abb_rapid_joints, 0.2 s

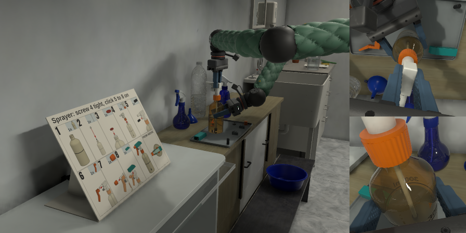R joints 82 11 -118 90 -5 -49 -69, 864 207 96, 81 46 -37, 49 -87 0, 71. L joints 81 40 -85 91 -97 89 -138, 860 203 233, 0 0 -100, 16 99 0, 17. Torso joints 774. Base. Camera 279 1684 535, 46 -84 -28, -88 -48 0
T_ROB_R: MoveAbsJ [82.0,11.3,-118.0,90.3,-5.4,-49.0,-69.2], vmax, fine, tool0;
T_ROB_R: g_MoveTo 71.0;
T_ROB_L: MoveAbsJ [81.4,40.2,-85.3,91.3,-97.2,89.1,-138.1], vmax, fine, tool0;
T_ROB_L: g_MoveTo 16.7;
Set_torso [773.9];
Set_base [0.0,0.0,0.0];

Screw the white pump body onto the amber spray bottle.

T_ROB_R: MoveAbsJ [82.0,11.2,-118.1,90.2,-5.3,-48.9,-69.4], vmax, fine, tool0;
T_ROB_R: g_MoveTo 61.0;
T_ROB_L: MoveAbsJ [81.4,40.1,-85.3,91.2,-97.1,89.1,-138.1], vmax, fine, tool0;
T_ROB_L: g_MoveTo 35.7;
